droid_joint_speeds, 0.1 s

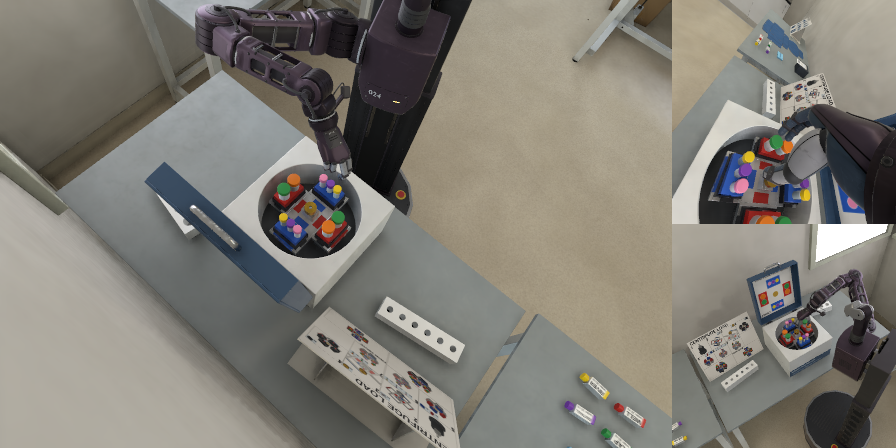R joints 113 52 -94 134 90 -58 37, 380 -47 1072, -1 1 -100, 63 78 0, 46, tips 13 10 105, 20 68 105, 5 68 105, -9 34 55, -18 33 50. Torso joints 646. Base. Camera 891 54 1932, -39 -5 -92, -35 93 10

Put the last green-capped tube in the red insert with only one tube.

done
